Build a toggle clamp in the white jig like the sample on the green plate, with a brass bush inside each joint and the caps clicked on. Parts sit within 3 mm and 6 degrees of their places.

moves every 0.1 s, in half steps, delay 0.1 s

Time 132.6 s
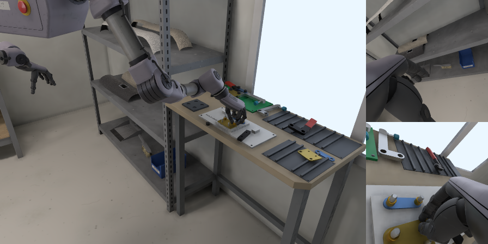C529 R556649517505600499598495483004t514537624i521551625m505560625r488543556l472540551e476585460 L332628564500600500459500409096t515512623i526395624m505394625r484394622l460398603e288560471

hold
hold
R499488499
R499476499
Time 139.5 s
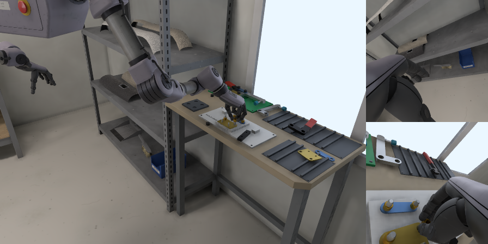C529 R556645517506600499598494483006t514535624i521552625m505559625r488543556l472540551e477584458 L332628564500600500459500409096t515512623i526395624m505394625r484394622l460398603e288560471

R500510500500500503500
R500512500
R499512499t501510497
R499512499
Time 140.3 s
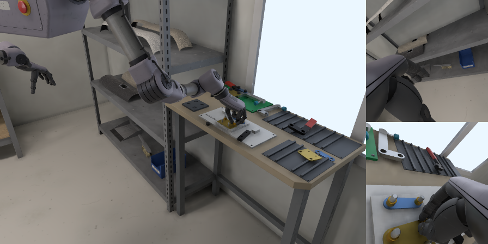C529 R556649517505600499598495483005t515536624i521552625m505559625r488543556l472540551e476585460 L332628564500600500459500409096t515512623i526395624m505394625r484394622l460398603e288560471

hold
Rt500505499m500495498
Rt499500500i500499500m500499500
Rt500499500i500501500m500501500
Ri500501500
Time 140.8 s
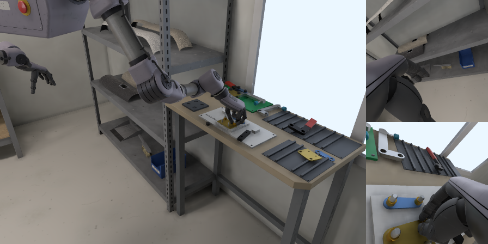C529 R556649517505600499598495483007t515535624i521553625m505560625r488543556l472540551e476586460 L332628564500600500459500409096t515512623i526395624m505394625r484394622l460398603e288560471

Rt500499500i500502500m500501500
Rt500499500i500502500
Rt500495500i501506500m500505500
Rt500491500i501513500m500508499r500498505l500499504
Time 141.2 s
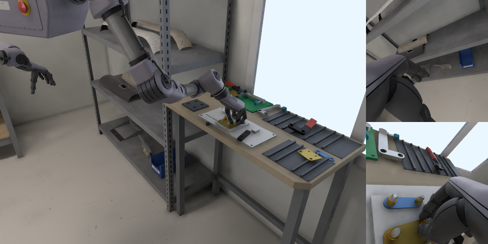C529 R556649517505600499598495483009t515534624i521555625m505561625r488543556l472540551e476586460 L332628564500600500459500409096t515512623i526395624m505394625r484394622l460398603e288560471

Rt500490500i501512500m500505500r500499505
Rt500492500i501506500m500501500r500499505l500499504
R500488500t500494500r500499505l500499504
R500468497500504500500r500499505l500499504
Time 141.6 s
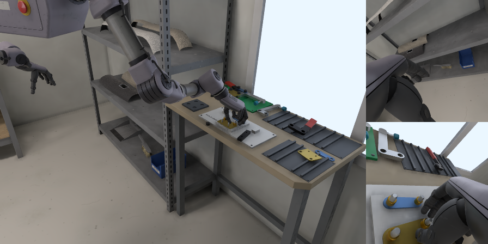C529 R556649517505600499598495483028t515525624i522567625m505568625r488542561l473539555e476585460 L332628564500600500459500409096t515512623i526395624m505394625r484394622l460398603e288560471

R501458484500514500500t500502500r500499504l500499503
R506466463500528503500t500505500l500499502
R507478445501542504500
R509488432503554506500
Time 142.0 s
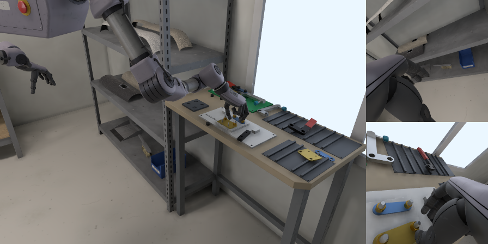C529 R556642512504600499595496469027t515525624i522566625m505567625r489540566l473538559e481581455 L332628564500600500459500409096t515512623i526395624m505394625r484394622l460398603e288560471

R507492431501552504500
R509496438501544504500
R506498458500528503500
R503498480
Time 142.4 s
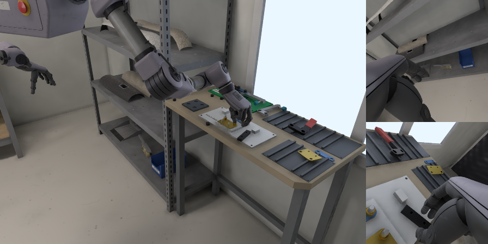C529 R557641500501600500581499441025t515526624i522566625m505567625r489540566l473538559e485577451 L332628564500600500459500409096t515512623i526395624m505394625r484394622l460398603e288560471

hold
hold
hold
R514520500t500497500i500504500m500504500
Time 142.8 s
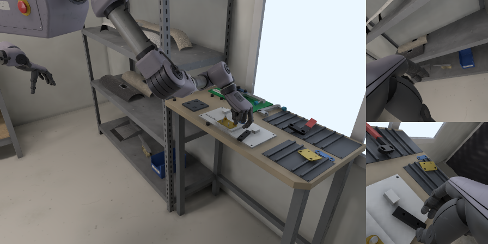C529 R558640497500600500578500437025t515526624i522566625m505567625r489540566l473538559e486576450 L332628564500600500459500409096t515512623i526395624m505394625r484394622l460398603e288560471

R525538500500500503500
R523548500
R514546500
R506540500
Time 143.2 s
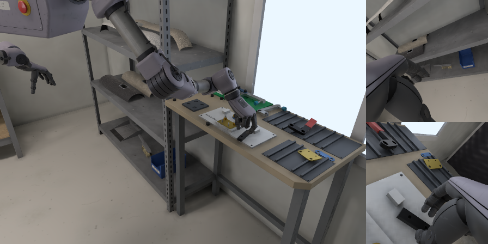C529 R562649497499600500578501437032t515524624i523570625m505571625r489540566l473538559e484580458 L332628564500600500459500409096t515512623i526395624m505394625r484394622l460398603e288560471

R501530501
R500514500
hold
Rt500500501
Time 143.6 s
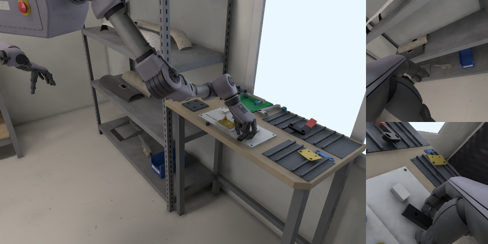C529 R562653497499600500578501437032t515524624i523570625m505571625r489540566l473538559e483582460 L332628564500600500459500409096t515512623i526395624m505394625r484394622l460398603e288560471

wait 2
R500502500
Rt500504500i500498501m500497500
Rt500506500i500497501m500495501
Ri500496500m500495500
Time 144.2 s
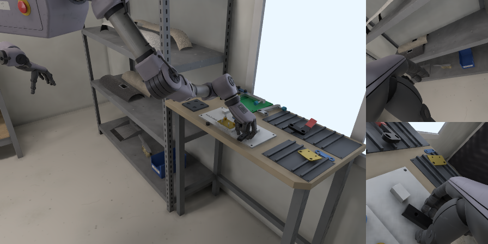C529 R562653497499600500578501437030t514525625i522570626m505569625r489540566l473538559e483582460 L332628564500600500459500409096t515512623i526395624m505394625r484394622l460398603e288560471

Rt501505500i499494500m500495500
Rt500505500i499494500m500494500
Ri499494500m500495500
Rt500501500i499493500m500500499
